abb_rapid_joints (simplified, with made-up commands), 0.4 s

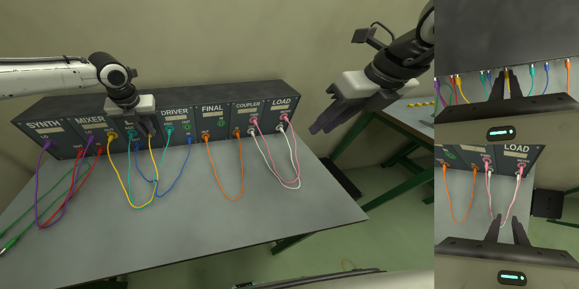R joints 106 75 -81 118 -86 98 -136, 428 -344 216, 29 0 -96, 0 -100 0, 30. L joints 108 31 -112 82 94 -69 53, 606 190 111, 29 2 -96, 4 -100 0, 13. Torso joints 362. Base. Head -8 45. Camera 150 -11 473, 70 -9 -71, -13 -99 0
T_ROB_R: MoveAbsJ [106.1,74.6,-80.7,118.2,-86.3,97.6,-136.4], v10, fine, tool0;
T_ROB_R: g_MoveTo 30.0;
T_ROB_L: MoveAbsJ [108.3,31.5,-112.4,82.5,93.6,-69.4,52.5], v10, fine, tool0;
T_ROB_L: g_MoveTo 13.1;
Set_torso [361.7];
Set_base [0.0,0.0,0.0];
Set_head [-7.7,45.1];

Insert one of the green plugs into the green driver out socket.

T_ROB_L: g_MoveTo 30.1;
